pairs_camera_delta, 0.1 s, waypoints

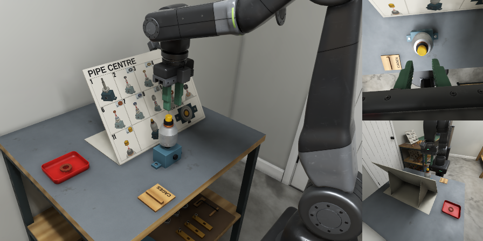R -24 -48 842, -5 86 51, 66 -35 66, 33. Base. Camera 598, 5 -86 -51

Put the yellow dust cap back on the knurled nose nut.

position x=+13 y=-11 z=-19 rotation rx=-0.1 ry=+0.7 rz=+0.4 grip=+37 | base forward=+0 left=+0 turn_left=+0.0
